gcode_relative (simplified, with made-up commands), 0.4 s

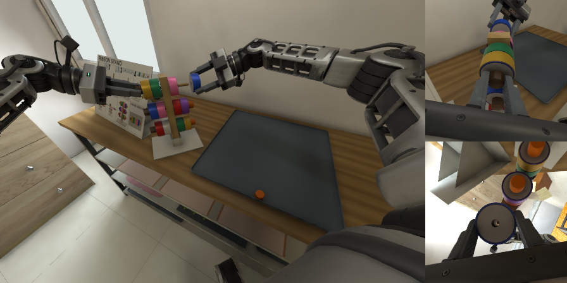R 592 -174 243, 33 86 -40, -80 3 -60, 56. L 598 16 244, 5 -94 -34, -97 3 -24, 22. Base. Head -23 42. Camera 117 -33 415, 69 -29 -67, -39 -92 0

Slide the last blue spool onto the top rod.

T1 G91 G1 X0.2 Y18.1 Z-1.0 A0.5 B-0.2 C0.0 S45.6
T2 G91 G1 X0.0 Y0.0 Z0.0 A0.0 B0.0 C0.0 S0.0
